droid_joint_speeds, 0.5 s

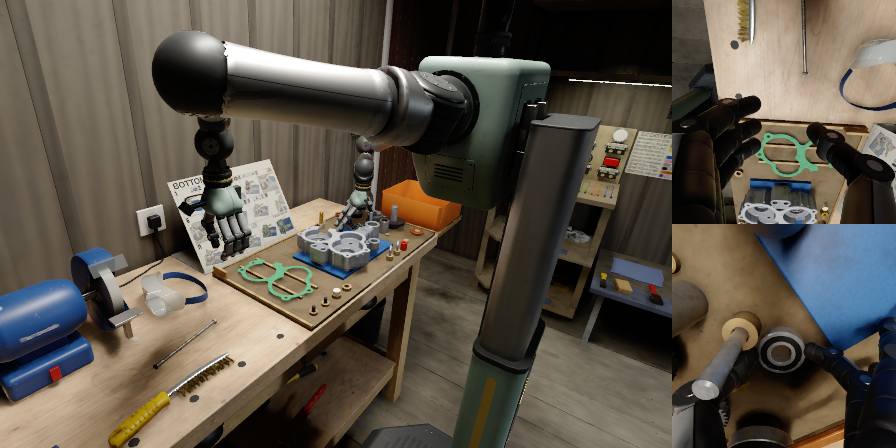R joints 71 47 -99 80 -65 -9 65, 535 -328 33, 0 1 -100, 54 84 1, 41, tips 0 -33 145, 23 88 140, 0 26 147, -23 89 140. L joints 113 66 -121 115 -77 4 -43, 451 370 232, -1 0 -100, 100 -1 -1, 42, tips 0 31 144, 23 -30 146, 0 -29 146, -23 -29 146. Torso joints 919. Base. Camera -198 833 632, 54 -74 -40, -80 -60 4

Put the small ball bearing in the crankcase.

[0.13, 0.09, 0.05, 0.18, -0.17, 0.02, 0.10, 0.79, 0.000, 0.000, 0.000, 0.000, -0.009, 0.004, 0.000, 0.000, 0.000, 0.000, -0.012, 0.006, 0.00, 0.00, 0.00, 0.00, 0.00, 0.00, 0.00, 0.67, 0.000, 0.000, 0.000, 0.000, 0.000, 0.000, 0.000, 0.000, 0.000, 0.000, 0.000, 0.000, 0.000, 0.000, 0.000, 0.000]
